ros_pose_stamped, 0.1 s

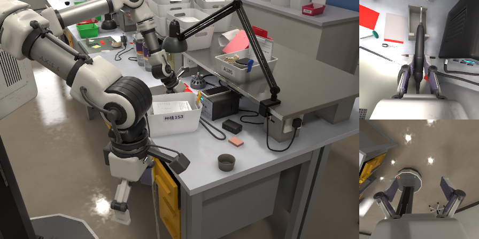R 679 -247 276, 0 0 -100, 0 -100 0, 96. L 519 620 29, 43 39 -81, 83 -52 19, 21. Camera 908 -651 738, -28 81 -52, 95 32 -1
right_pose: {position: {x: 0.6793, y: -0.2475, z: 0.2760}, orientation: {x: 1.000, y: 0.000, z: -0.001, w: 0.000}}
right_gripper: {position: 0.0960}
left_pose: {position: {x: 0.5187, y: 0.6204, z: 0.0286}, orientation: {x: -0.820, y: -0.484, z: -0.298, w: 0.063}}
left_gripper: {position: 0.0214}

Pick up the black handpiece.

right_pose: {position: {x: 0.6793, y: -0.2473, z: 0.2760}, orientation: {x: 1.000, y: 0.000, z: -0.001, w: 0.000}}
left_pose: {position: {x: 0.5191, y: 0.6206, z: 0.0349}, orientation: {x: -0.820, y: -0.484, z: -0.298, w: 0.063}}
left_gripper: {position: 0.0000}
